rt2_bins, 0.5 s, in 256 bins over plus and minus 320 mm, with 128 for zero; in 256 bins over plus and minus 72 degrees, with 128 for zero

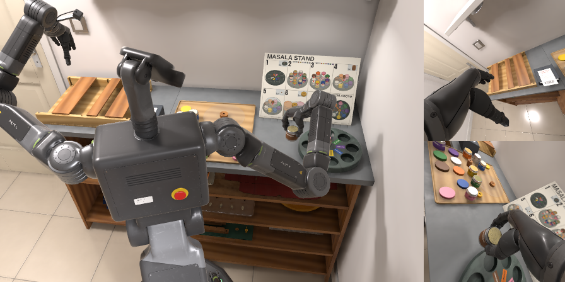R 275 -552 118, 0 1 -100, 92 40 1, 44, tips 15 16 124, 24 75 125, 6 75 125, -10 43 56, -22 42 51. L 493 242 466, 1 0 -100, -100 2 -1, 96, tips 15 12 123, 21 -106 124, 4 -106 125, -13 -107 122, -28 -104 102. Base. Camera -759 -54 1053, 74 -12 -66, -20 -98 -5

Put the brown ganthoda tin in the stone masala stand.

0 125 104 124 128 128 115 177 128 128 128 128 128 128 128 128 128 128 128 128 128 128 128 128 128 128 128 128 128 0 128 128 128 128 128 128 128 128 128 128 128 128 128 128 128 128 128 128
